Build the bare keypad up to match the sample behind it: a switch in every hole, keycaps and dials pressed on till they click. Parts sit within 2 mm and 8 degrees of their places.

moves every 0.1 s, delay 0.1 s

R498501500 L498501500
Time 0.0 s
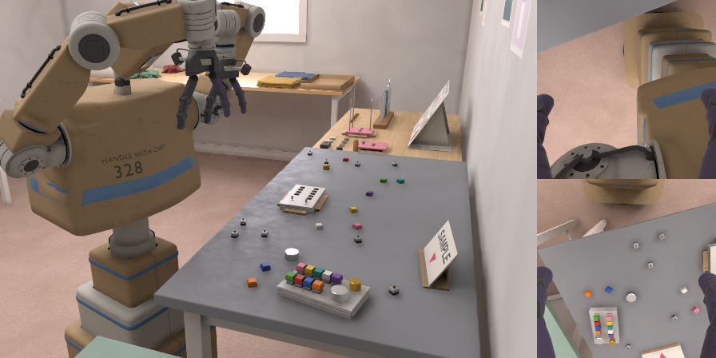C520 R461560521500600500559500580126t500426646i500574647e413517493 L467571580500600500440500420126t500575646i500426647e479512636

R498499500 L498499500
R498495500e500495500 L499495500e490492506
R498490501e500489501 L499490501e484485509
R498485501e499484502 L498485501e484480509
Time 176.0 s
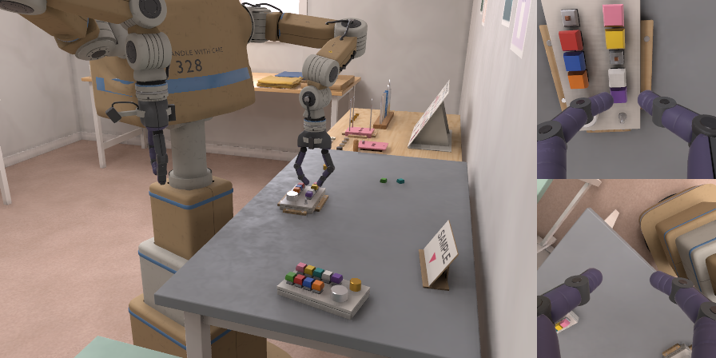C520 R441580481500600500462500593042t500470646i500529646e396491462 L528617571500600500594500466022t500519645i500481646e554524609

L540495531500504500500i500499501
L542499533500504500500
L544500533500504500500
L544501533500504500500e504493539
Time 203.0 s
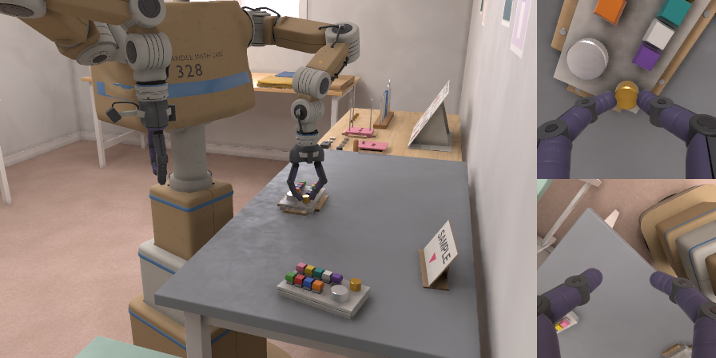C520 R441580481500600500462500593042t500470646i500529646e395493462 L521624559500600500598500518015t500516645i500484646e547527596

hold
Lt500484494i500524489
Lt500481492i500528486
Lt500479490i500532483
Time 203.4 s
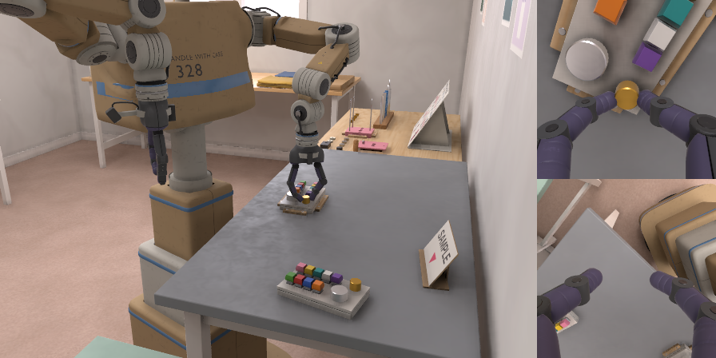C520 R441580481500600500462500593042t500470646i500529646e395493462 L521624559500600500598500517015t500517645i500485646e547527596

Lt500483492i500526487
L500501502t500494498i500509497
L500499502t500501500i500499500
L500496502t500503500i500497500
L499492502t500505500i500495500
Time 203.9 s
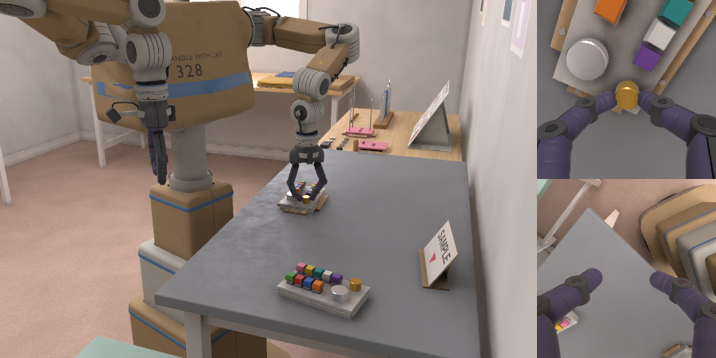C520 R441580481500600500462500593042t500470646i500529646e395493462 L521624559500600500598500517017t500518646i500484647e547527596

L500491502t500506500i500494500
L500492502t500503500
L500495501
Li500499500
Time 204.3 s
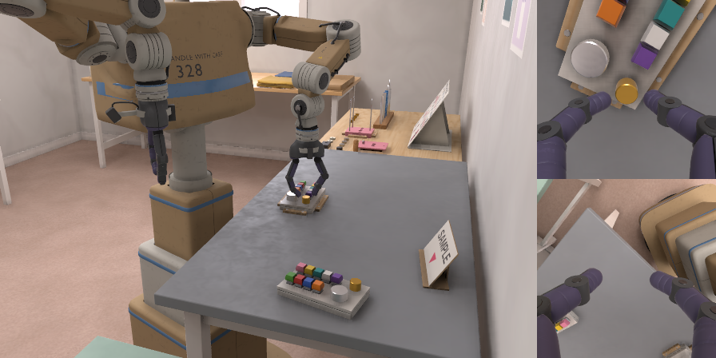C520 R441580481500600500462500593042t500470646i500529646e395493462 L521620559500600500598500517029t500524646i500478647e548525597

hold
hold
Lt500496501i500506500
L499501501500499500500
Lt500495500i500506500
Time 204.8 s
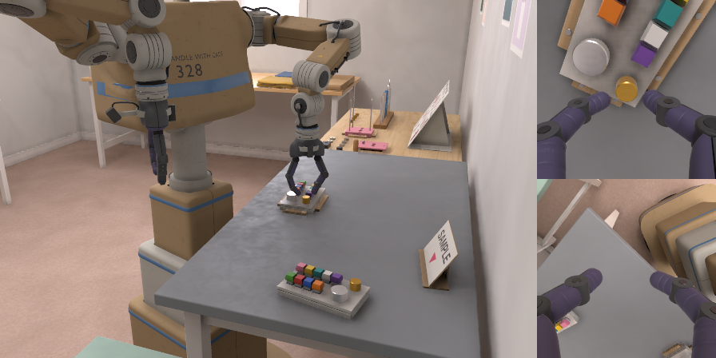C520 R441580481500600500462500593042t500470646i500529646e395493462 L521620559500600500598500518025t500521646i500479647e548524597

Lt500494500i500506500
Lt500494500i500506500
Lt500495500i500506500
Lt500494500i500506500
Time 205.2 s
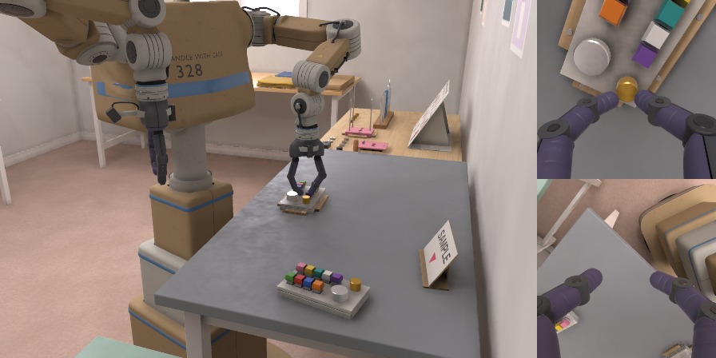C520 R441580481500600500462500593042t500470646i500529646e395493462 L521620559500600500598500518011t500514646i500486647e547524597

Lt500494500i500506500
Lt500494500i500506500
L500501501t500498499i500502499
L500503501t500492496i500513494
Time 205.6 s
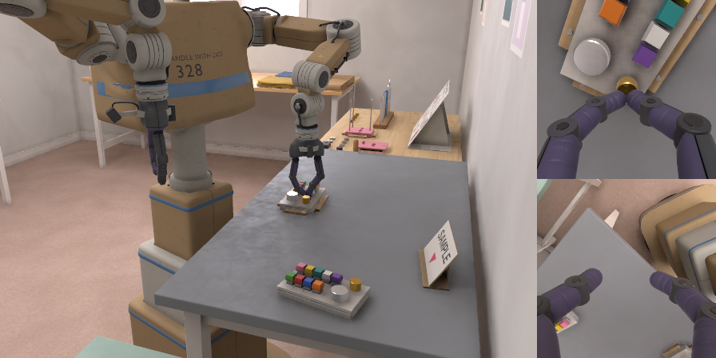C520 R441580481500600500462500593042t500470646i500529646e395493462 L521620559500600500598500518000t500508646i500493647e547524597

L500505501t500482491i500526485
L499507501t500479489i500530482
L499508501t500487493i500520489
L499510501t500487493i500521489
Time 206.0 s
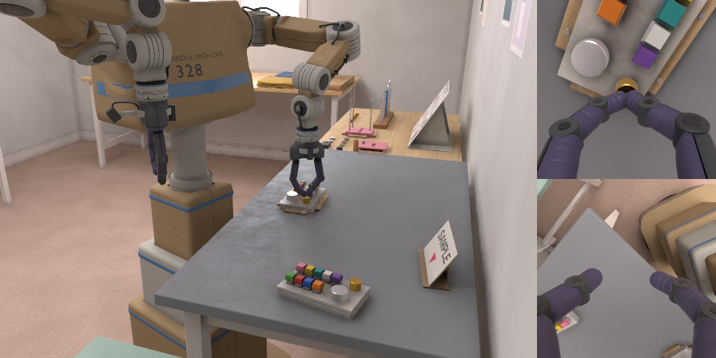C520 R441580481500600500462500593042t500470646i500529646e395493462 L521621559500600500598500518000t500505645i500495646e547525597

L499512501t500477486i500534477
L500512501t500473483i500538472
hold
hold
L499504502t500478487i500533477
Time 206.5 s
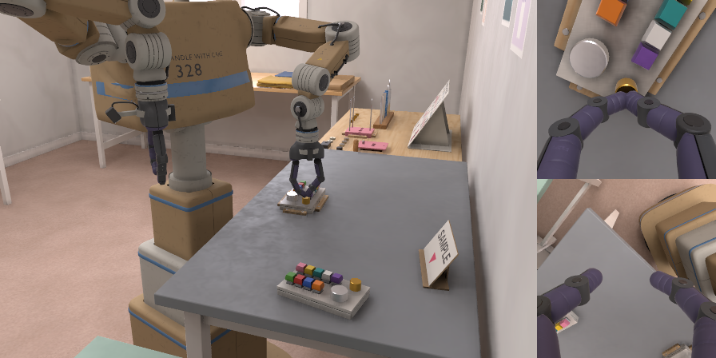C520 R441580481500600500462500593042t500470646i500529646e395493462 L521622559500600500598500518000t500505644i500495645e547526597

L499497502t500495496i500513492
L499490502t500517501i500486500e501489500
L499482502500501500500t500521501i500476501
L499473507500505500500t500521502
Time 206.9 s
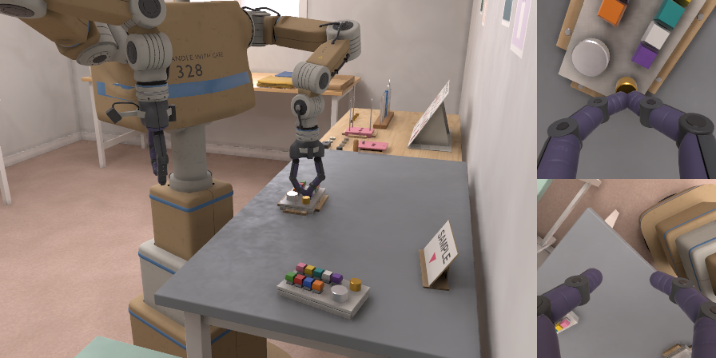C520 R442580481500600500462500593042t500470646i500529646e395493462 L521620559500600500598500518000t500509644i500495644e547524597

L499465514500509500500t500511501i500485502
L498462523500515500500e508462516
L497462530500520500500e506458520
L497466534501522500500
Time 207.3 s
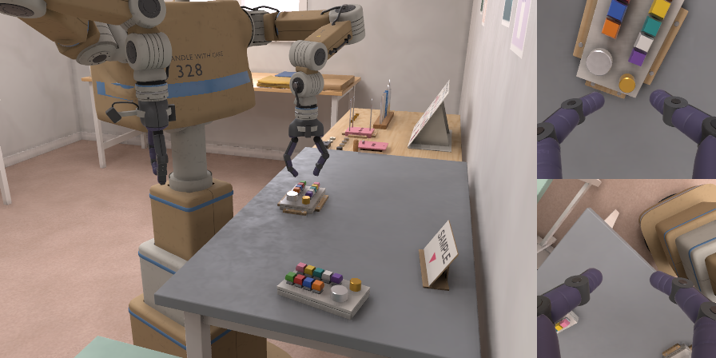C520 R441580481500600500462500593042t500470646i500529646e395493462 L521606564501600499600500505040t500529646i500472647e550512601

L497472534502522500500
L498481527501518501500
L498490520501513501500
L498496513501509500500
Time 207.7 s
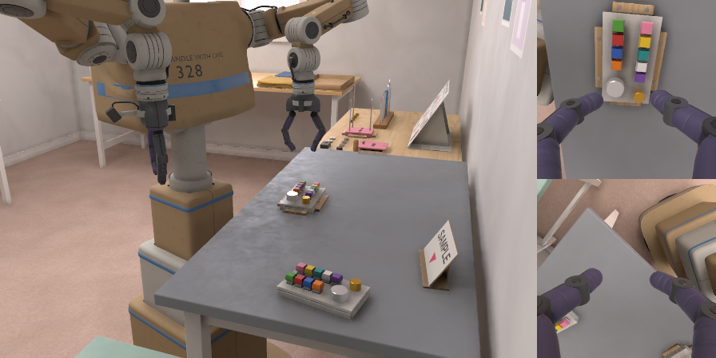C520 R441580481500600500462500593042t500470646i500529646e395493462 L520593577500600499597499475041t500529646i500471647e553501612

L498500508501506500500
L499501504
hold
L500501501
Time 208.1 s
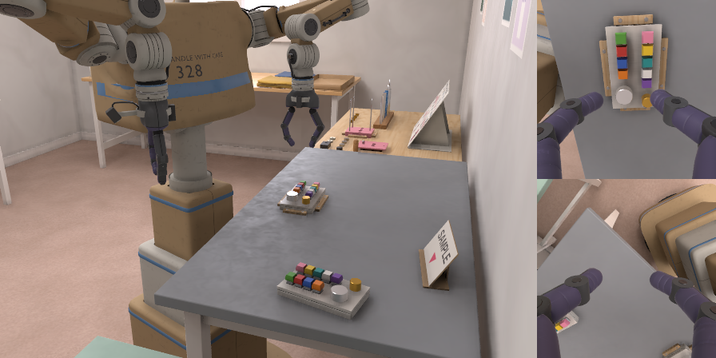C520 R441580481500600500462500593042t500470646i500529646e395493462 L519592581500600500594500466041t500529646i500471647e553500614

hold
hold
hold
hold
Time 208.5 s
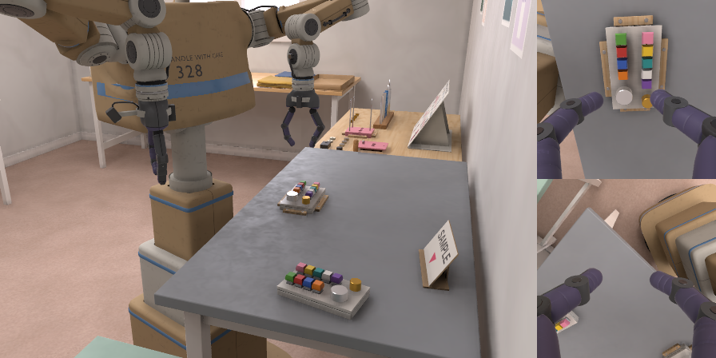C520 R441580481500600500462500593042t500470646i500529646e395493462 L519592581500600500594500466041t500529646i500471647e553500614

hold
hold
hold
hold
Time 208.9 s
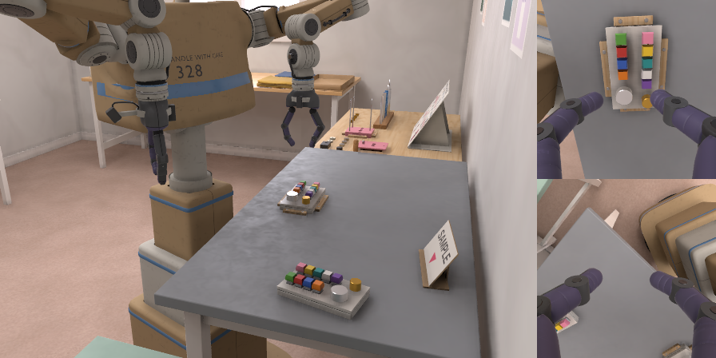C520 R441580481500600500462500593042t500470646i500529646e395493462 L519592581500600500594500466041t500529646i500471647e553500614

done
